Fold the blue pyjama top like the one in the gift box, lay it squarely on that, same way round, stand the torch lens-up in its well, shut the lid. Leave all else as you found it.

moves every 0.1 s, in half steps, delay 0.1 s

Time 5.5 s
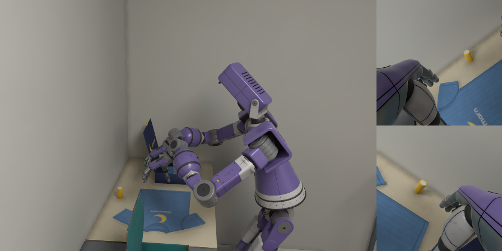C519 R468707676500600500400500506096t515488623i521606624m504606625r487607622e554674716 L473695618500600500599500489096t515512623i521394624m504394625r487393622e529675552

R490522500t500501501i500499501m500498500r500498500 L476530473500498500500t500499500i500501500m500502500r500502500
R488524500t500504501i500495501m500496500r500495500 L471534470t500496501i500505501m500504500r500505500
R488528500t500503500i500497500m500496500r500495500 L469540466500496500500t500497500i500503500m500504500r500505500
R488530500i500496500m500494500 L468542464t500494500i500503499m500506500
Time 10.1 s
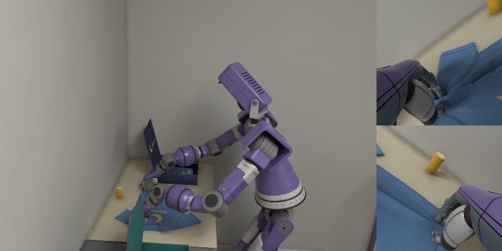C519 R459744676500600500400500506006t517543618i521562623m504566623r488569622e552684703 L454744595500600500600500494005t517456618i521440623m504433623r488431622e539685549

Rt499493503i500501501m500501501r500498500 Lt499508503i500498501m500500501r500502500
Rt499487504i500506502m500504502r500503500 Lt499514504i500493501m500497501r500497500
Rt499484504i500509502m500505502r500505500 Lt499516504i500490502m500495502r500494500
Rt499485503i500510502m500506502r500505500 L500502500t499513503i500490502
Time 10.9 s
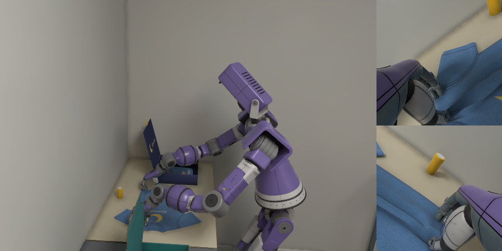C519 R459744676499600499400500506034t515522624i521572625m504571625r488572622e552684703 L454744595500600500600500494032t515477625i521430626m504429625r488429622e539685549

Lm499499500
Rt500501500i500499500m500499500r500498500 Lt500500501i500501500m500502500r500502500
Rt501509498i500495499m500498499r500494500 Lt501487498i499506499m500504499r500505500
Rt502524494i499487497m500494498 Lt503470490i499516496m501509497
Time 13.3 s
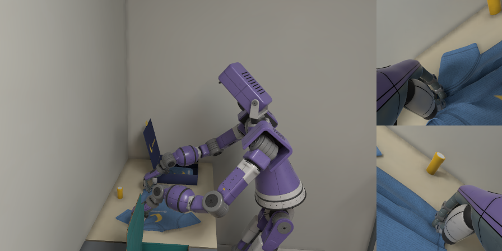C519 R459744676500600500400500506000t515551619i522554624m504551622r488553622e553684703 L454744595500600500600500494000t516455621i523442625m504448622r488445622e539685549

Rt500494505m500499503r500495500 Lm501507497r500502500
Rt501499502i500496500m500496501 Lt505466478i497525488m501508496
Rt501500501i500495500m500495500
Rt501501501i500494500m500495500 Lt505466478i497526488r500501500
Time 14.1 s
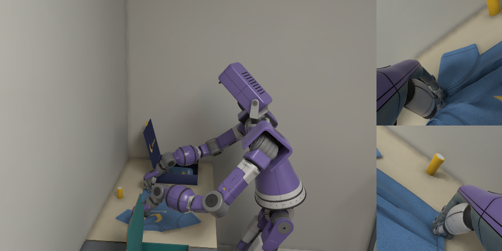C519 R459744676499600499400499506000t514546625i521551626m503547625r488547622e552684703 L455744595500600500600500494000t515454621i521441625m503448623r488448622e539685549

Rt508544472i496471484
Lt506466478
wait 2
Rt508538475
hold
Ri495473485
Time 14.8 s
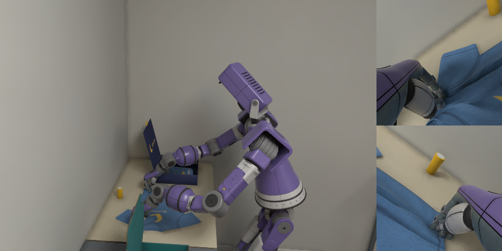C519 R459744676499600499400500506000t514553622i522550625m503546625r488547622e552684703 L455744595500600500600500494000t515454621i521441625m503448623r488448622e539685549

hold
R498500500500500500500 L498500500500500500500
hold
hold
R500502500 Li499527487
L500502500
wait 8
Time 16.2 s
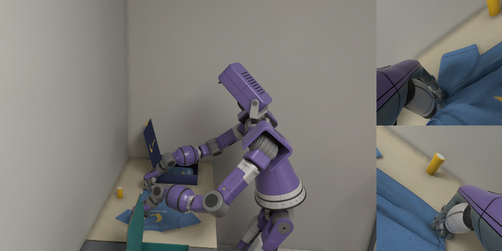C519 R459744676499600499400499506000t514553622i522550626m503546625r488547622e552684703 L454744595500600500600500494000t515454621i521441626m503448623r488448622e539685549

hold
hold
hold
hold
hold
hold
hold
hold
hold
hold
hold
hold
hold
Li499527487
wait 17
R500496500 L500496500
R500488500 L500488500
R500480500 L498480498t506466478
R500474500 L498474498
R498472500 L498470498
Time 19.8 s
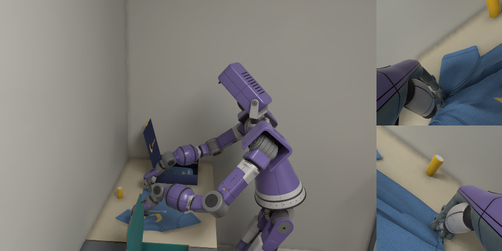C519 R459741676499600499400500506000t514553622i522550626m503546625r488547622e553683704 L454741595500600500600500494000t515454621i521441626m503448623r488448622e539684548

R498468500 L498468500m502509496
R498468500 L498468500
R500468500t501492502i499499500m500502501r500502500 L500470500
R500470500502500498500t500489501i500501500m500504500r500504500 L500470500m500509495
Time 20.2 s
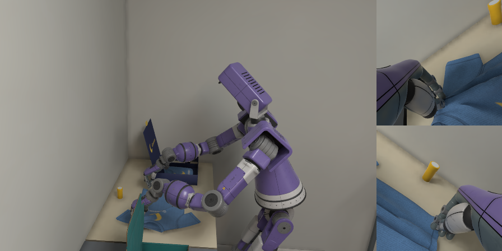C519 R459735676499600499400499506000t514553622i522550626m503546625r488547622e552681706 L454735595500600500600500494000t515453622i521441626m505448624r488448622e538682547

R500472500m500504501 L500472500
R500478500i500499500 L498478498
R500484500t500504497i499493498m500501500 L498484498r500501500
Rt499499500i500496499m500503501 L500490500
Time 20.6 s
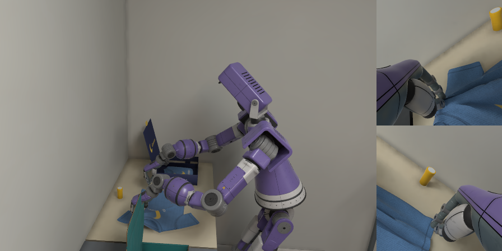C519 R459729676500600500400500506000t515548621i523553626m504547624r488551622e551680707 L454729595500600500600500494000t515453621i521441626m503448624r488448622e537681546

Rt498497500i500497499
Ri500499499
Rm499503502
Rt498497500
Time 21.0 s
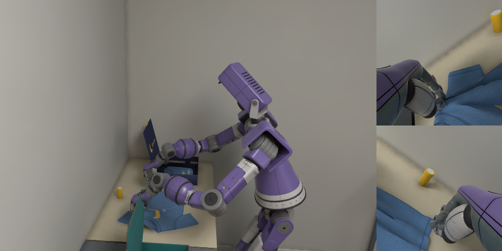C519 R459729676500600500400500506000t515548621i524550626m504546624r488551622e551680707 L454728595500600500600500494000t515453621i521441626m503448624r488449622e537681546

R500502498t498496500i500501500m499504502
R499506496t497493500i501505501m499508502r500503500
R499510494t497488501i502507502m498510502r500505500
R501514492t497483502i501514503m498513503r500509500
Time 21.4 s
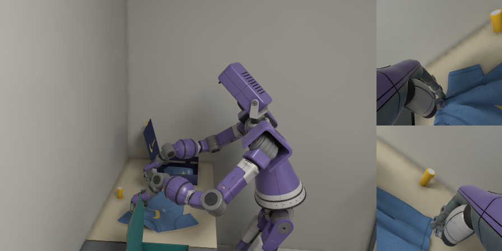C519 R459730675500600500400500506000t513542621i524551626m503552625r488554622e551680706 L454729595500600500600500494000t515453621i521441626m503448624r488449622e537681546

R501516492t499490502i500510502m499507501r500505500
R500520490t501491501i499511500m500509500r500508500
R500520490t502497501i500506499m500505500r500504500
R502520490t502493501i499509498m500509500r500506500
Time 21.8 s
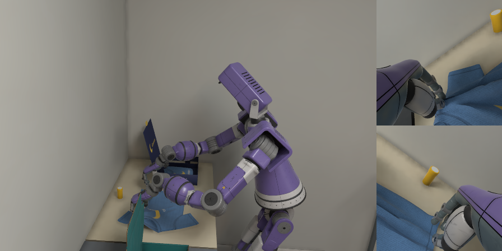C519 R459733673500600500400500506019t513529622i524563627m502563626r488563622e551682704 L454729595500600500600500494000t515453621i521441626m503448624r488449622e537681546

R501520492t501499501i498503499m501503500r500502500
R501520494t501495501i498506500m501506500r500506500
R500518498t501495501i499505500m501505500r500507500
R500516500
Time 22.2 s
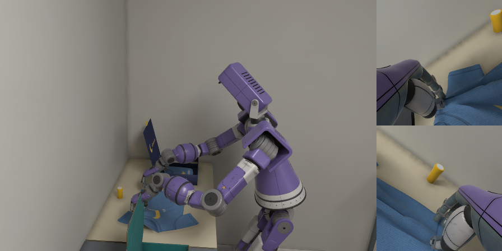C519 R459737672500600500400500506031t514524624i522570627m503570626r488569622e551683702 L454729595500600500600500494000t515453621i521441626m503448624r488449622e537681546

R500516500t501498500i500502499
R500516498t501500500i499500499m501500499
R500516498
R500518500
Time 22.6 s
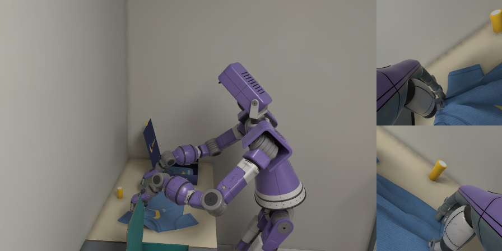C519 R459741672500600500400500506035t515522624i521571626m504571625r488572622e551684701 L454729595500600500600500494000t515453621i521441626m503448624r488449622e537681546

R500516502
R500514502
R500512500
R500508500
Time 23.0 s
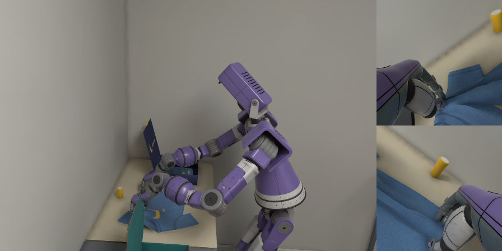C519 R459744672500600500400500506034t515522624i521571625m504571625r488572622e552684700 L454729595500600500600500494000t515453621i521441626m503448624r488449622e537681546

R502506500
R502506500
hold
Rm500501500
hold
Rr500497500
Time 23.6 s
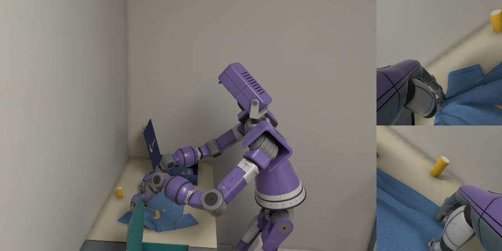C519 R459744672500600500400500506034t515522624i521571625m504571625r488572622e552685700 L454729595500600500600500494000t515453621i521441626m503448624r488449622e537681546

Rt500506499i500497499m500499500r500494500
Rt501511498i500494499m500497500
Rt501514497i500492498m500496499
Rt501511498i500493499m500496499r500498500
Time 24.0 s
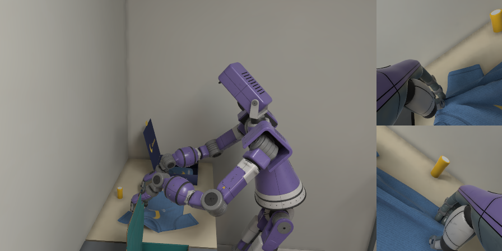C519 R459744672500600500400500506021t516531622i521566624m504568624r488566622e552685700 L454729595500600500600500494000t515453621i521441626m503448624r488449622e537681546

Rt500507499m500497500r500498500
Ri500496500m500497500r500497500
Rt500504499i500496499m500497500r500497500
Rt500504499i500496499m500497500r500497500
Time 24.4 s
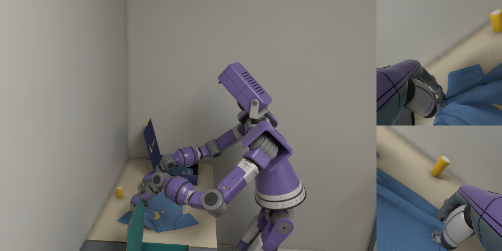C519 R459744672500600500400500506010t516538621i521561624m504564624r488563622e552685700 L454729595500600500600500494000t515453621i521441626m503448624r488449622e537681546

Rt500504499i500496499m500497500r500497500
Rr500497500
Ri500497500m500498500
Rt500503499i500497500m500498500
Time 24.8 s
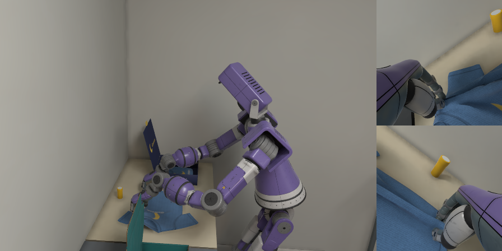C519 R459744672500600500400500506006t516540621i521559624m504561624r488559622e552685700 L454729595500600500600500494000t515453621i521441626m503448624r488449622e537681546

Rt500504499r500499500
Ri500496499m500498500r500498500
Rt500504499
Rt500505499i500496499m500498500
Rr500499500
Ri500496499m500498500
Rt500506498i500495499r500498500
Rm500498500
Ri499495499
Ri499494499m500498500r500499500
Rt500507498
Ri500494498m500498499r500499500
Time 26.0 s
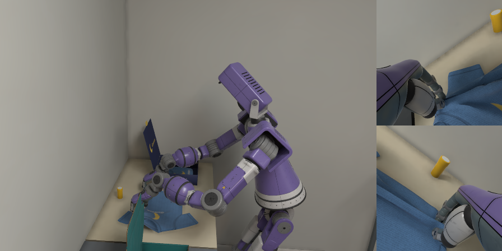C519 R459744672500600500400500506002t516540622i521557625m504557624r488555622e552685700 L454729595500600500600500494000t515453621i521441626m503448624r488449622e537681546

Rt501508498m500498499r500499500
Ri500494498m500497499r500499500
hold
Rr500499500
R500502500t500508497i499493498
R500496500r500499500
R500486502
R498478502t501509497
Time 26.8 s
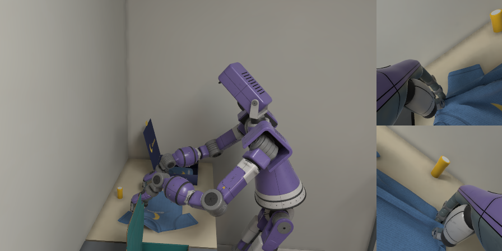C519 R459743672500600500400500506002t516540623i520557625m504556624r488553622e552684701 L454729595500600500600500494000t515453621i521441626m503448624r488449622e537681546

R498472502i500493498e496488515
R498468502m500498500
R499466504r500499500
R498466502m500497499
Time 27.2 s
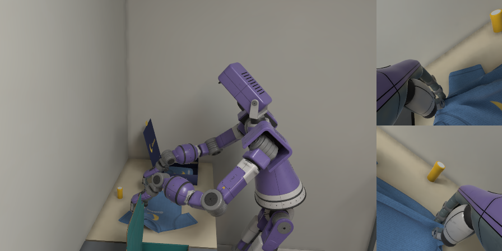C519 R459737672500600500400500506001t516540623i521557625m504556624r488553622e551683703 L454729595500600500600500494000t515453621i521441626m503448624r488449622e537681546

R500470502t501510497
R498470502i500492497
R498476502
R498478500m501497499r500499500
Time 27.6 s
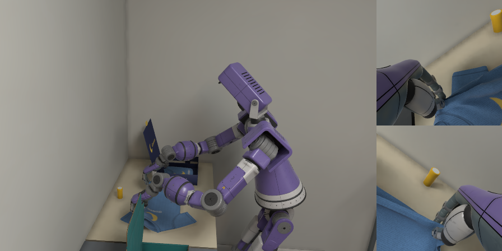C519 R458730673500600500400500506001t516540623i521557625m504556624r488552622e551681705 L454728595500600500600500494000t515453621i521441626m503448624r488449622e537681546

R500486500
hold
hold
Rt500511496
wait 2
R500494500 L500494500
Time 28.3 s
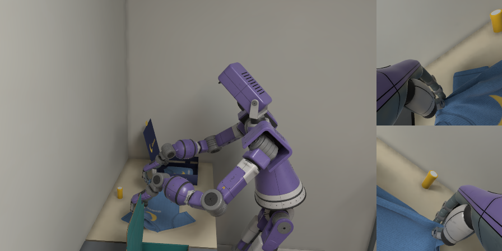C519 R458729673500600500400500506001t516541623i521557625m504556625r488551622e550680705 L454729595500600500600500494000t515453621i521441626m503448624r488449622e537681546

R500486500500498502500 L498486500
R498476502501500504500 L498476500498500502500
R498472502501500504500 L498472500499500504500
R496466503499500504500 L498466500501500504500
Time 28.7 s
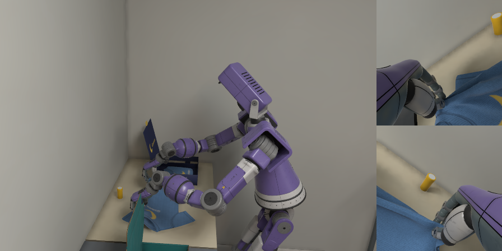C519 R458725673499600500400499506001t516541623i521557625m504556625r488551622e550680706 L454725595499600500600501494000t515453621i521441626m503448624r488449622e537680545

R496462501499500504500 L496462499501500504500
R496458501501500504500 L496458499501500506500
R496456503501500504500 L496456499501500506500t506466478e492484489
R496454503501500506500 L496454501501500506500
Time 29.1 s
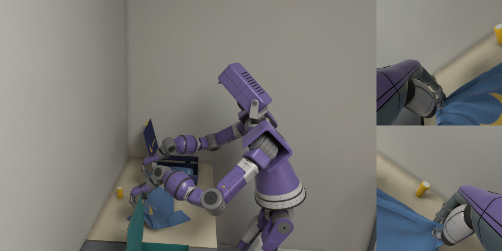C519 R457716673495600500400495506001t516541623i521557625m504556625r488551622e550677708 L453716595494600500600506494000t515453621i521441626m503448624r488449622e536678543

R496452503501500506500 L494452501499500504500
R494452501501500506500 L494450499499500506500
R494452501501500506500 L494450499501500506500
R494452501499500506500e494480511 L496452499501500506500t506475483
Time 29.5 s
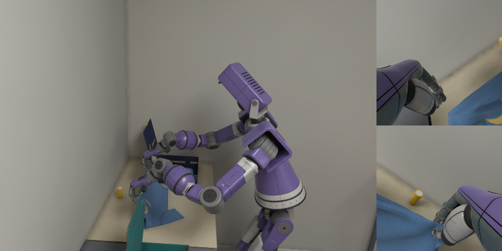C519 R456706674490600501401490506000t516541623i521557625m504556625r488551622e549675710 L451706595490600500599510494000t514445618i521445625m504450622r488449622e534675542

R494452501499500506500 L494454501501500506500
R494454503501500506500 L494456501501500506500
R494460501501500506500 L494460501501500506500i498524488
R492462501501500506500 L494460501499500506500
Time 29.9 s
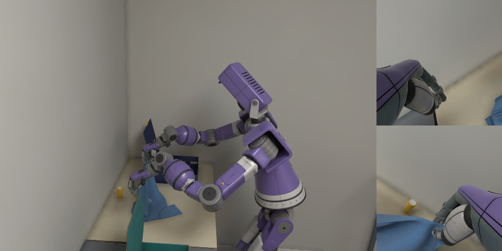C519 R455696674486599501401486506000t516541623i521557625m504556625r488551622e548671711 L450696595486599501599514494000t514444618i521445625m504450622r488449622e533672541

R492462501499500506500 L494462501499500506500
R492462501499500506500 L492464501501500506500t504482488i498519492m501506498
R492462501501500506500 L490462500501500506500t503490493i499515495m501503500
R492466499 L492466499501500504500t502497496i500510497m500501500
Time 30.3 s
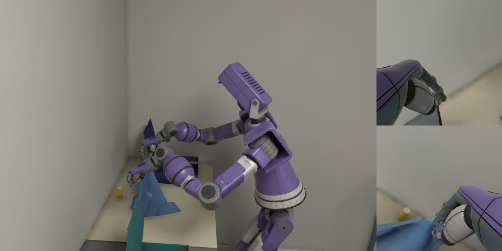C519 R453689674482598501402482506000t516541623i521557625m504556625r488551622e546669712 L448688595481598501598519494000t514445618i522444625m504450623r488449622e531670542

R496482499500500502500 L496482501t500505500i500505499m500499501
R498496500 Lt498511503i499499502m500496502
hold
R500500500 Lt498508502
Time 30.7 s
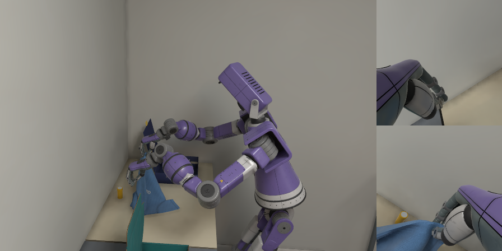C519 R452686674481598501402481506000t516541623i521557625m504556625r488551622e545668711 L448686595481598501598519494000t515451619i523444627m504450624r488449622e530669542

hold
Li499500499
Lt502484494i499510495m500505498
Lt505469484i498518490m501510495
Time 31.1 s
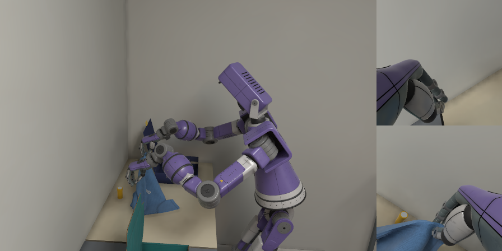C519 R452686674481598501402481506000t516541623i521557625m504556625r488551622e545668711 L448686595481598501598519494000t513455620i522448626m504447625r488449622e530669542

Lt500509503i499500500m500502500
Lt501510503i502499501
Lm500502500
Lt500505502m500501500
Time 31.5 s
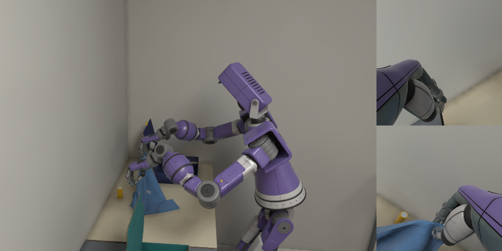C519 R452686674481598501402481506000t516541623i521557625m504556625r488551622e545668711 L448686595481598501598519494000t513459622i521447626m504449625r488449622e530669542

Lt500503501
Li500501500
L500502502t501502501i500495500m500494500r500494500
L503508504500500498500i500495500
L503514508t501503501i500493500m500493500r500493500
